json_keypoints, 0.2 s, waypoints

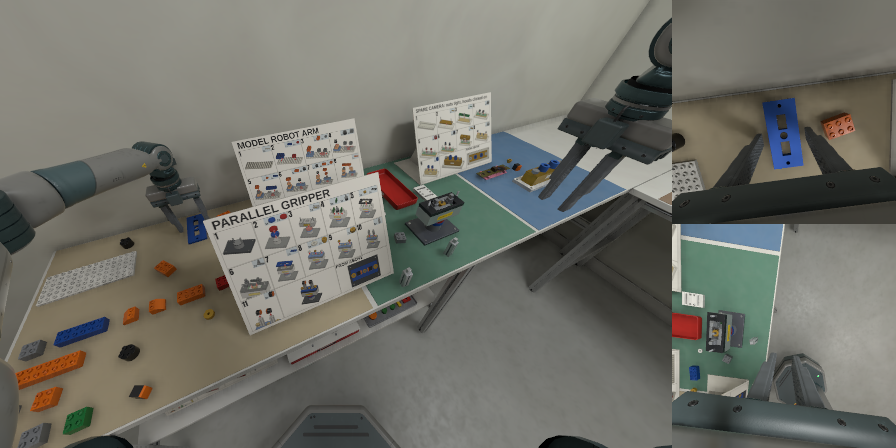R 499 -439 307, 0 0 -100, -91 -42 0, 28. L 702 487 24, 0 0 -100, 43 -90 0, 76. Base. Head 0 46. Camera 136 0 612, 69 0 -72, 0 -100 0
{"right": {"points": [500.1, -438.9, 427.2, 521.5, -428.7, 307.1, 477.5, -449.0, 307.3]}, "left": {"points": [701.7, 486.6, 143.6, 722.2, 443.6, 23.5, 680.9, 530.0, 23.7]}, "base": [0.0, 0.0, 0.000], "head": [0.000, 0.801]}

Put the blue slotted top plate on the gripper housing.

{"right": {"points": [499.9, -438.9, 427.2, 521.3, -428.7, 307.1, 477.3, -449.1, 307.3]}, "left": {"points": [701.4, 486.4, 133.5, 722.3, 443.4, 13.4, 681.0, 529.9, 13.5]}, "base": [0.0, 0.1, 0.000]}
